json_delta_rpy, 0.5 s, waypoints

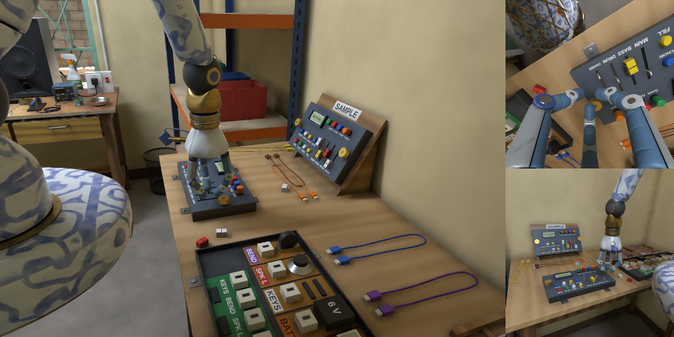R 388 166 68, 1 1 -100, 85 53 1, 19, tips 0 -18 147, 15 9 147, -15 9 147. Base. Camera 270 -465 426, 30 85 -43, 95 -32 1

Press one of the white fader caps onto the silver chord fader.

{"arm": {"position": {"x": 6.8, "y": -81.9, "z": -26.1}, "rotation": {"roll": -0.1, "pitch": 0.3, "yaw": -43.4}, "grip": 0.15, "thumb": {"thumb_x": 0.0, "thumb_y": -0.7, "thumb_z": 0.1}, "index": {"index_x": 1.8, "index_y": 1.1, "index_z": 0.5}, "middle": {"middle_x": -0.6, "middle_y": 0.5, "middle_z": -0.3}}, "base": {"forward": 0.1, "left": 0.0, "turn_left": 0.0}}
